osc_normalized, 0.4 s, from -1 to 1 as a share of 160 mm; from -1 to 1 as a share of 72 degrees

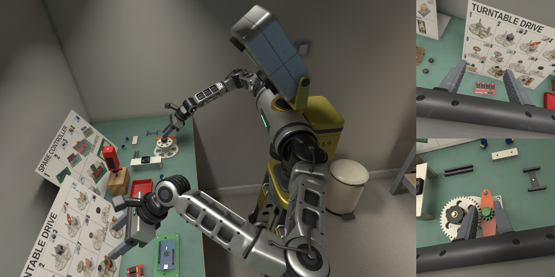R 516 -405 78, 71 7 -70, 9 -100 -1, 28. L 556 356 327, 75 7 -66, 9 -100 0, 66. Base. Camera 330 731 902, -3 -79 -61, -100 8 -6

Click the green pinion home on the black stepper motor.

[-0.100, -0.008, 0.333, 0.000, 0.000, 0.000, 0.49, 0.000, 0.000, 0.000, 0.000, 0.000, 0.000, -0.20, 0.000, 0.000, 0.000]
